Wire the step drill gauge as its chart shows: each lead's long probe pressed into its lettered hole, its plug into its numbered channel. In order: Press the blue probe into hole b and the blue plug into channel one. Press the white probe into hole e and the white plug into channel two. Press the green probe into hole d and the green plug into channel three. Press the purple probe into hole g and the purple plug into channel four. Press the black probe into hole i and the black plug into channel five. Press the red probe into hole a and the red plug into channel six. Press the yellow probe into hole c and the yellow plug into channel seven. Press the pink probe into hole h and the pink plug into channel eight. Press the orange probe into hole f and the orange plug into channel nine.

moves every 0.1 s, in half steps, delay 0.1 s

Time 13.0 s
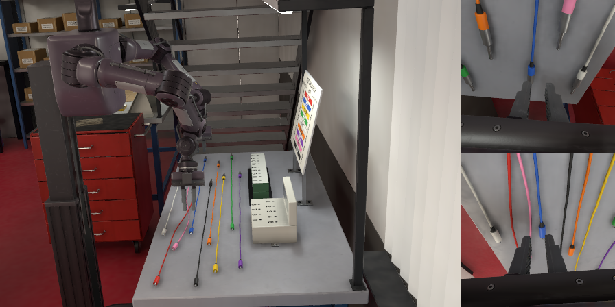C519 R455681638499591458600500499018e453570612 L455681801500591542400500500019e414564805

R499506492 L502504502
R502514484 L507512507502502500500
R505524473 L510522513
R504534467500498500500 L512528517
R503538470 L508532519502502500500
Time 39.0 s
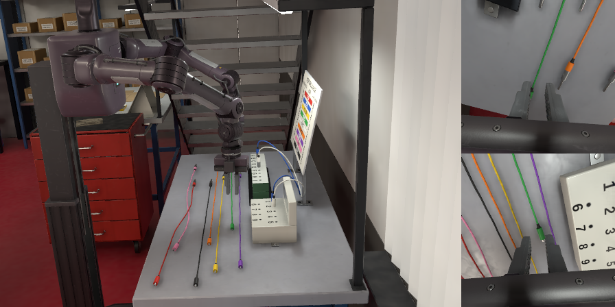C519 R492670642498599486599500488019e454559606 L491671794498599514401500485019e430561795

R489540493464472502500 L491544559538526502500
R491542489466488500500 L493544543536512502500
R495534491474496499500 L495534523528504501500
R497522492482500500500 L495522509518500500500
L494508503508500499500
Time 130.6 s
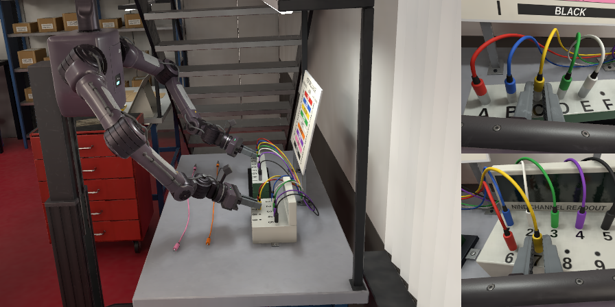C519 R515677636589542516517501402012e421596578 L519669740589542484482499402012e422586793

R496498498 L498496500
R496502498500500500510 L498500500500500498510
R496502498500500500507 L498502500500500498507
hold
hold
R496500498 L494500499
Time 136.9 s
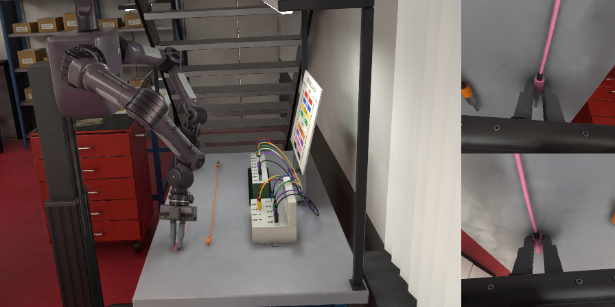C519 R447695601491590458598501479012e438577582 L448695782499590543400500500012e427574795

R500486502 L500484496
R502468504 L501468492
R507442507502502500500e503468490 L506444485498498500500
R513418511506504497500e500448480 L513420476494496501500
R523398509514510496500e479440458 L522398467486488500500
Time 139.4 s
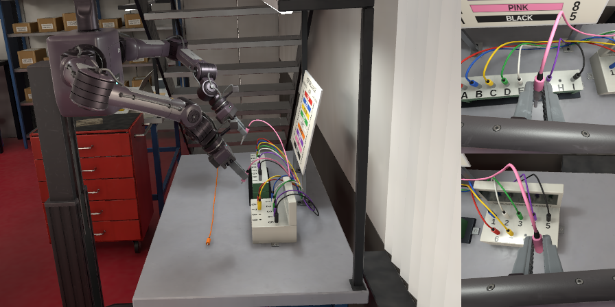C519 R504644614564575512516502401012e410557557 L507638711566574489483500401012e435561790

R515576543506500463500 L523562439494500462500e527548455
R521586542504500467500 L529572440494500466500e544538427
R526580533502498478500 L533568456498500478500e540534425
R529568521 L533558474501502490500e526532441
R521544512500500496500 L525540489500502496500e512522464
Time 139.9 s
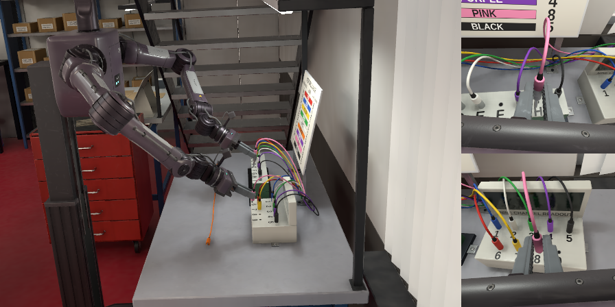C519 R511665624582555516517502402012e418575564 L516655696583553486484500401012e443573776

R511524507 L512524499
L502508504
R498500502
L498500502
hold
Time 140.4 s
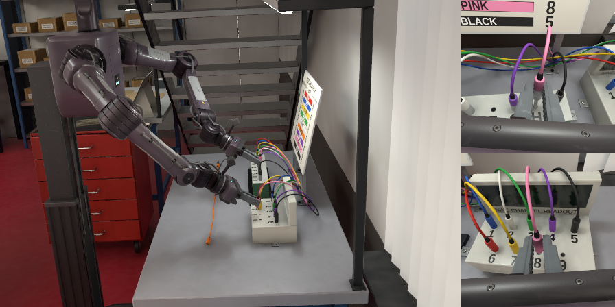C519 R514670625583554515517502401012e422580569 L519660695584552485483499401012e445577771

hold
hold
hold
R496496504 L494498505
hold
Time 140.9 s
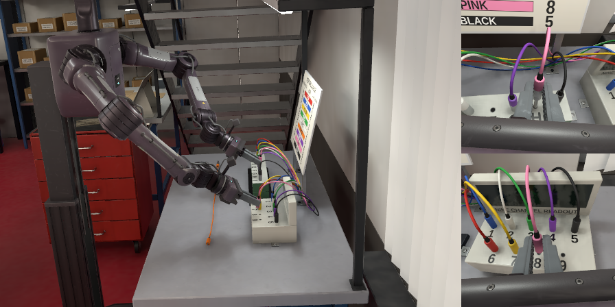C519 R514670625583554515517502401012e422580569 L519660695584553485483500401012e445577771

hold
hold
R502506504501500490500 L498498500499500492500
R505512506504500481500 L498500500496500484500
R502514504504500481500 L500504502496500484500
R502512502502500486500 L498506502497500488500
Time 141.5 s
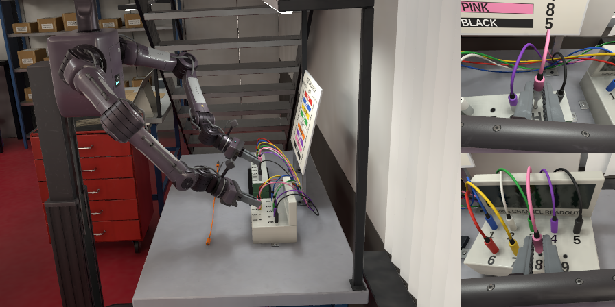C519 R515671626586548516517503402012e423583571 L519660695587548485483499401012e446577769

R498514502 L496510502497500492500e497524488
R496514502 L496514502e491526495
R496516502 L496522502e493524493
R498518502 L498530502e493528489
R498522502 L500534502e487536489
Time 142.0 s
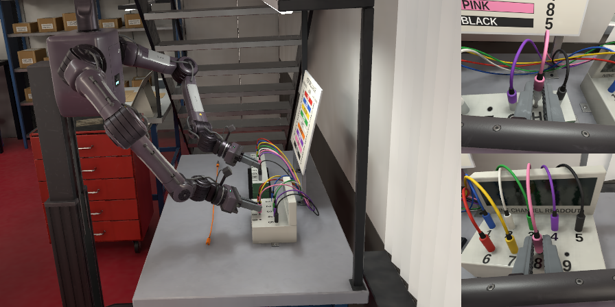C519 R515675626589542517517503402012e424588574 L519664695589542484483499402012e445582766

R498528502 L500538502
R498534502 L500544502
R498540502 L498554502
R498534502499498506500 L498542502
hold
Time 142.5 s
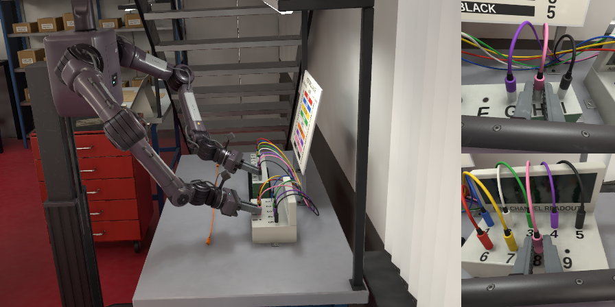C519 R515677626591539516517503401012e424591577 L519670695591538484483498401013e443589762

R498526502 L498524502
R498518502 L498516502
R498512502 L498510502
R498508502 L498506502
R498506502 L498504502
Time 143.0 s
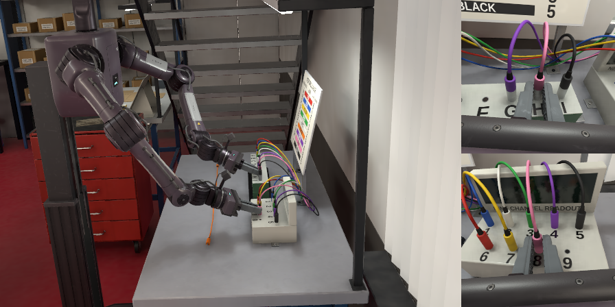C519 R515677626590540517517503402012e424590576 L519670695590540484483498401012e443588764

hold
hold
R498502502 L498502504
R498498502 L498498504
R498494502 L498494502
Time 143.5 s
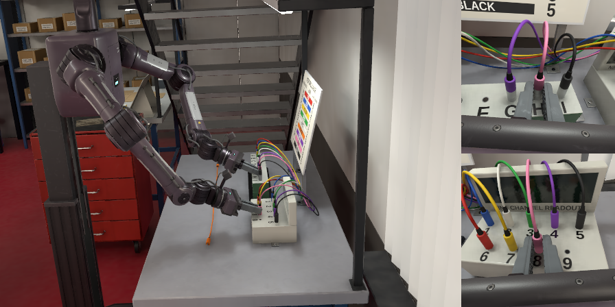C519 R515677626590541517518503402012e424590576 L519670695590541484483499402012e443588764

R496492502 L498492502
hold
hold
R496496502 L498496504
R496500502500500500510 L498500504500500500510
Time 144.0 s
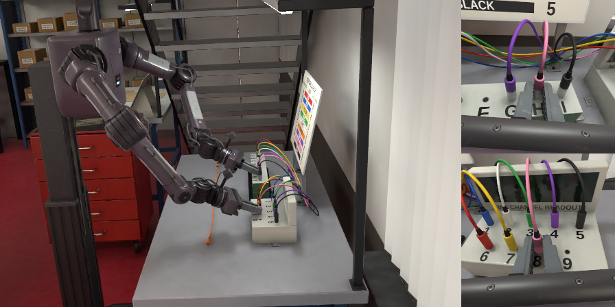C519 R515677626589543517518503402012e423589575 L519670695589543484483499402012e443588765

R496500502500500500507 L498500502500500500507
hold
hold
L496500502
R486490500 L484490504
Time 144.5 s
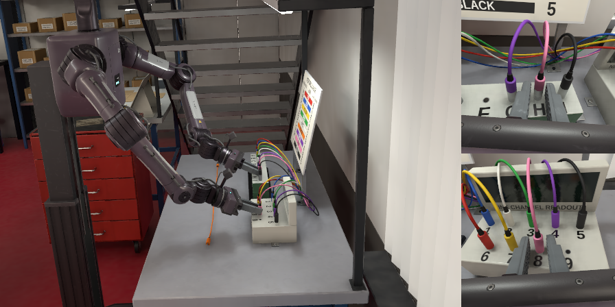C519 R515677626589542517518503402022e423589575 L519670695589542484483499402019e443588765

R472476497 L471478509
R451464493498500502500e482470468 L451468526500500502500
R437460491499500508500e475458459 L434464544503500508500e477476565
R437466491497498523500 L434472558505502524500e454474594
R441472495492496539500 L439478567506504538500
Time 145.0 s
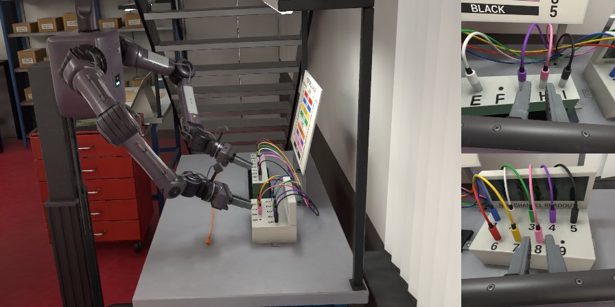C519 R506670624588545517517503402019e419583568 L509664700588546484482499402019e440583775

R451478497489488546500 L450484570509510543500
R462486498489480546500 L461492567511518545500
R469494495487476546500 L465500568513524547500
R471496495483470546500 L467502568518530548500
R473496495481464546500 L468504570519534546500
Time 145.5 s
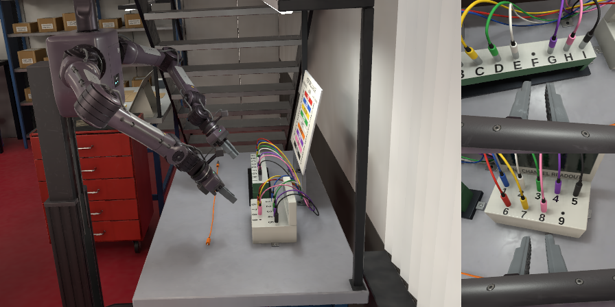C519 R493665623561577520530502405019e412568559 L496660718561577480470499405019e425572797

R473498495479462545500e557474526 L470506574521538544500
R475500495478458539500 L470508572523542540500
R477500495476454533500 L472508574524544534500
R475502497475452529500 L472510574525546527500
R473504497476450523500 L472510574525550523500
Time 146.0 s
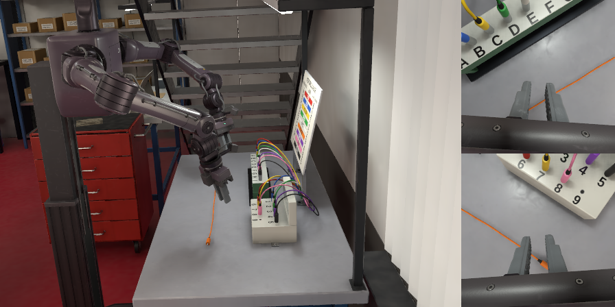C519 R486665622520596517564501423019e424562565 L488662737520596483436500423019e426564798

R473506497478446517500 L472512576522552518500
R475510497477444513500e549490545 L470516576522554514500
R475514495477446511500e548492547 L471518578523554511500
R475516495475446509500e544498547 L473524578525554509500
R477524493473450507500e542502550 L475530577529550507500
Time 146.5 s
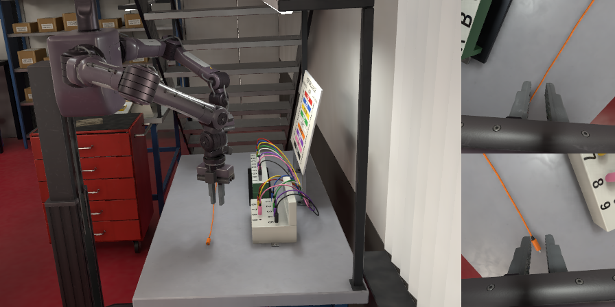C519 R480668621500600499594500465019e436559575 L480667758500600500407500464019e428560797

R477532491466456506500 L474538575535544504500e518504484
R479538488462466504500 L476542569537534504500
R485542490464482502500 L482544554536518502500
R489538489470494499500 L488540536532506500500
R493528491480498498500 L494526517522502500500
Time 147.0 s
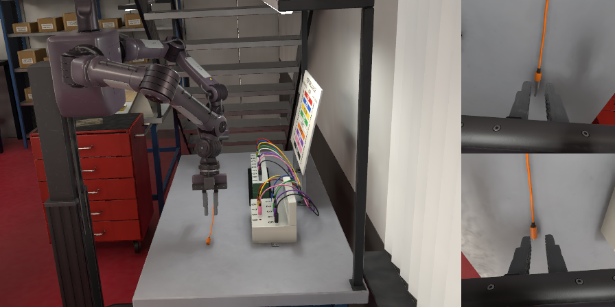C519 R475677618499595467600501500019e448563592 L474678778499595532400499499019e433563792

R497516494488500499500 L496514504512500499500
R496506496 L496504500
R496500498 L496498498502500500500
hold
hold
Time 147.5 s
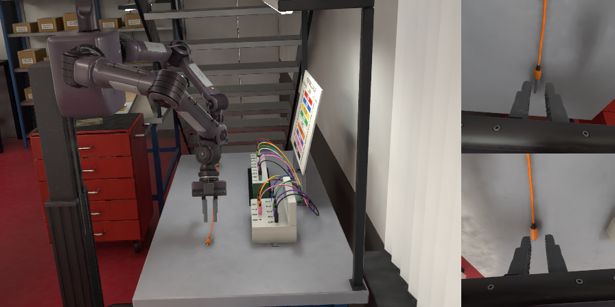C519 R474682617500590457600500501019e450567599 L474682781500591543400500499019e437566788

hold
hold
R498500498
R498500496 L498498496
hold
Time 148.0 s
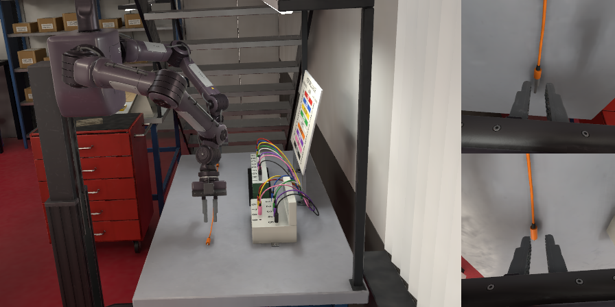C519 R474682617500591458600500501019e450567599 L474682780499590543400500499019e437566788

hold
hold
R495508489500502500500 L499508508
R492518479500504500500 L500518520
R489530471500508500500 L499530528500502500500e489526505
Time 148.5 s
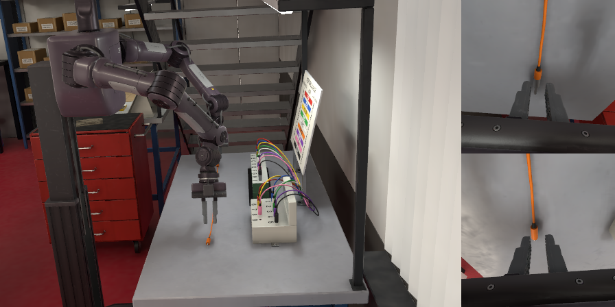C519 R474683615499590457600500500019e450568599 L474683781499591543400500499019e437567788

R490540469500510500500 L497540530
R491540473 L497538527
R494532481e487532493 L500532516
R497522488 L499522508
R497514492 L496512502
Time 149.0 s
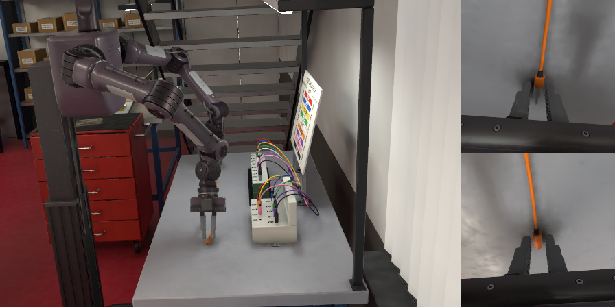C519 R472693609497590457600501495019e447575597 L474693788499590543400499500019e435573788

R498506498 L498504500
hold
hold
R498498498502500498481 L498498498500500500481
hold
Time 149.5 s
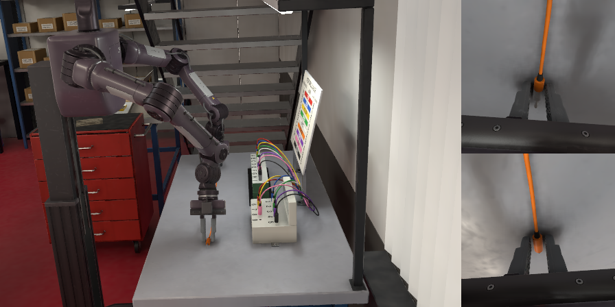C519 R472695608498591458600500495019e447576596 L474695789500591542400500500019e435574787

R498500498500500500500
hold
hold
hold
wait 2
R498484502 L498484496
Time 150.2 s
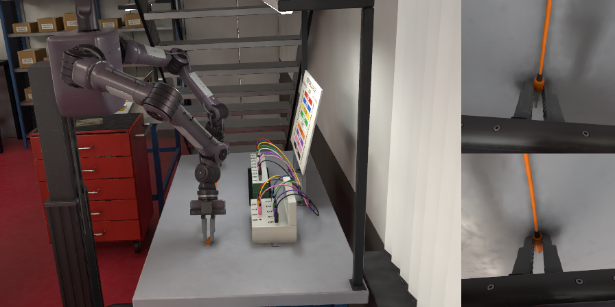C519 R472695608498591458600500495012e447576596 L474695788500591542400500500012e435574787

R499466506 L499464490
R503436508502502500500 L502436482496500498500
R505410509506506499500 L503410473492496499500
R511390507518516498500 L510390463484484500500
R517382504528526497500e468430431 L515380456474472499500e481446526
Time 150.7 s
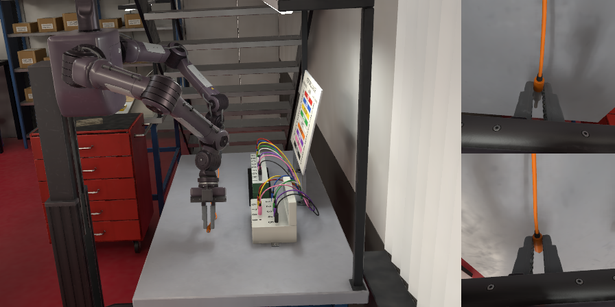C519 R473681610497592460600500493012e446568591 L475682785500592539400500499012e432567792

R524386497534536494500 L521384451465462496500e477450527
R528396495535544490500 L524394449463454492500
R527408493535548488500 L524406449465450490500
R529416491531550486500e448468453 L527416451469446489500e479476514
R531424490522554485500e460466470 L529424452475444489500e493472509
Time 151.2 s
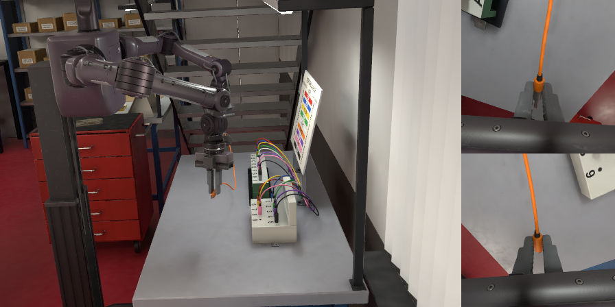C519 R480652610496600491591500458012e432554571 L482652772498600509407501462012e424555800

R533432490517556486500e471476479 L531430452481442488500e496480500
R535440490515556486500 L533438452484440486500e498490500
R535446490511558487500 L533446452488440487500e508494495
R535454492509558487500 L535452450490440487500e513494492
R540464494508556483500 L536462442490440483500e521494486
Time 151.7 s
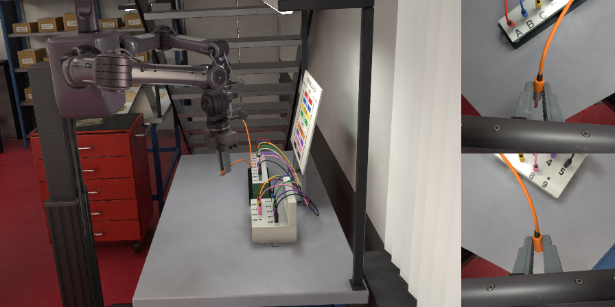C519 R490633607510599506556500417012e423548564 L491633759511599493442500418012e422551802

R546482495507550475500 L544476427491446475500
R548502501508540467500 L550492412490458467500
R539536508511522454500 L544516405489476455500
R524560517510506445500 L532536406488492445500
R508566521510500445500 L520544423488500445500e494542505
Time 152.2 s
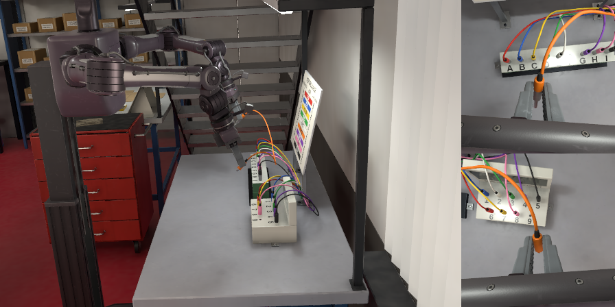C519 R504634608544590507518499402012e413554558 L505631734545589492482501402012e428555797

R502562522509498451500e456552483 L511546440488502449500e487552508
R504564522507500455500e475556495 L511548451491500455500e492564499
R510574519505500459500 L517560458494500460500
R516582518504500463500 L526568461494500464500
R520582516503498473500 L528568467495500472500
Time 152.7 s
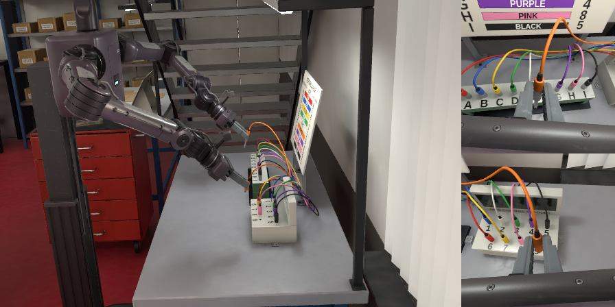C519 R506651613575565513517500401012e408565557 L509643719576564486482500402012e428567796

R526576513502498484500 L534564478498500484500
R525558509 L531550486501502492500e529530456
R517536506 L520534496e519516472
R508516503e522510516 L508516501e510508485
R500504504 L500504504500500500500
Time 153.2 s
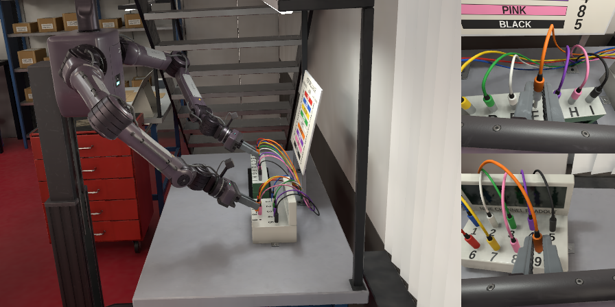C519 R513669615583554514517500401012e417578565 L518658713584552485482500402012e435577785

R498498502
L498500502
hold
hold
hold
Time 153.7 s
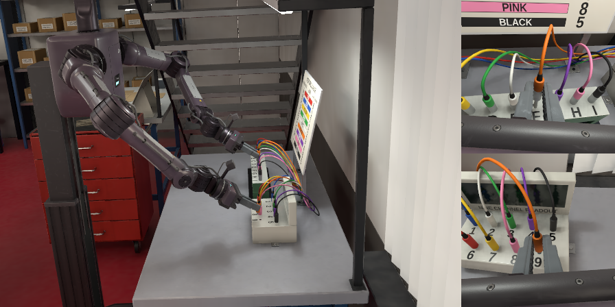C519 R514670616583554514517499402012e418578565 L518659713584552485482500402012e435578785

R498498502 L496498504
hold
R496498502
hold
hold
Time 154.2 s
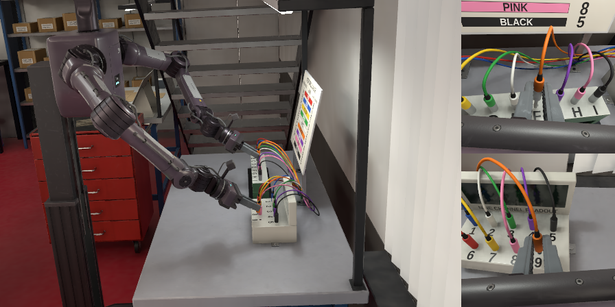C519 R514670616583554514517499402012e418578565 L518659713584552485482500402012e435578785

R502504502501500490500 L500500500497500492500
R504512502504500481500 L502502500496500484500
R502514502504500481500 L500506500496500484500
R500514502502500486500 L500506500496498486500
R498514502501500492500 L498510500
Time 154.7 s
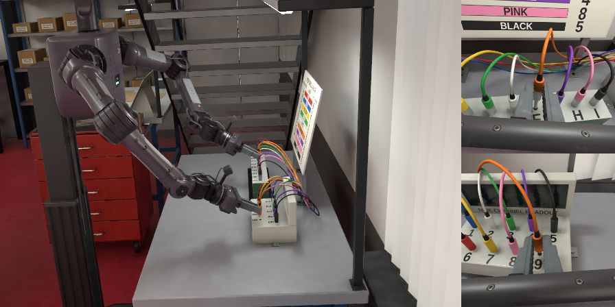C519 R515672616588545515517500402012e419583568 L519660713588545484482500402012e436580783

R496514502 L496516502
R498514500 L498522500
R496518502 L498530502
R498522502 L498532502e506516479
R498530502 L496540500
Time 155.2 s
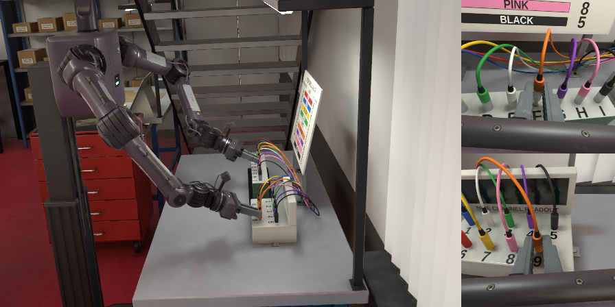C519 R515676616590541515517500401012e420588572 L519666713590541484483499401012e437585778

R498534502 L496546500
R498534502 L498552500501502506500
R496536502 L498538500
R496534502
R496528502 L498526500
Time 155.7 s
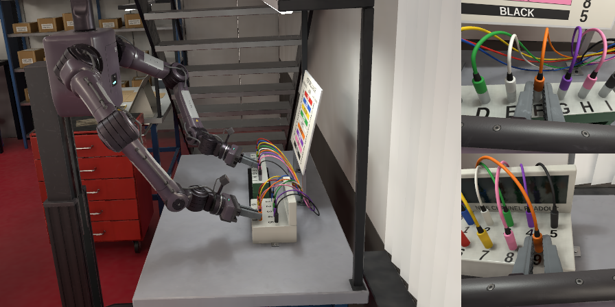C519 R515677616591537515516500401012e421591574 L519670713591538484483498401012e437589775

R496518502 L498518500
R496512502 L498512500
R496508502 L498508500
R496506502 L498506500
hold
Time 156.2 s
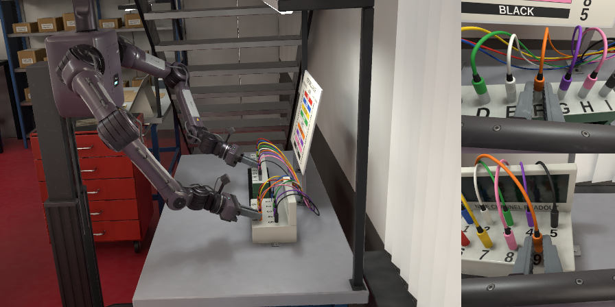C519 R515677616590540515517500401012e420589572 L519670713590540484483499401012e436588777

hold
R496502502e508492501 L498502502
R496498502 L498500502
R496494502 L498496502
R496492502 L498494500
